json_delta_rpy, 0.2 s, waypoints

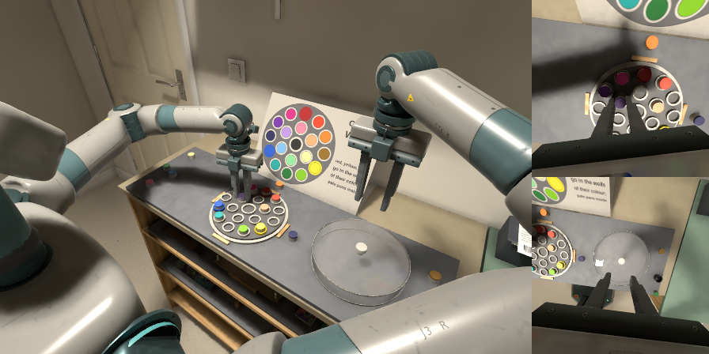R 560 -270 247, 0 0 -100, 0 -100 0, 44. L 581 115 54, 0 0 -100, 26 -97 0, 25. Base. Camera 54 -364 664, 64 47 -61, 58 -81 -1

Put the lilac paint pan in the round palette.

{"right": {"position": {"x": -0.1, "y": -0.2, "z": 0.0}}, "left": {"position": {"x": 0.1, "y": 0.4, "z": -2.0}, "rotation": {"roll": 0.0, "pitch": -0.1, "yaw": 0.0}, "grip": 0.00}, "base": {"forward": -0.1, "left": 0.1, "turn_left": 0.0}}
